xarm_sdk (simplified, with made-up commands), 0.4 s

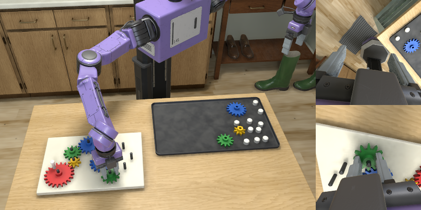R 440 -673 916, 0 0 -100, -25 -97 0, 33. L 556 211 1125, 0 0 -100, 0 -100 0, 94. Base. Camera 1094 -1007 1912, -55 48 -68, 66 75 -1
right.set_servo_cartesian([439.8, -672.9, 915.6, 179.9, 0.2, -14.6])
right.set_gripper_position(301)
left.set_servo_cartesian([556.1, 211.1, 1124.7, -180.0, 0.0, 0.0])
left.set_gripper_position(850)
base.move(0.0, 0.0, 0.0)

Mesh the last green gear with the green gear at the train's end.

right.set_servo_cartesian([440.4, -672.3, 929.1, 180.0, 0.3, -14.6])
left.set_servo_cartesian([556.1, 211.0, 1124.8, -180.0, 0.0, 0.0])
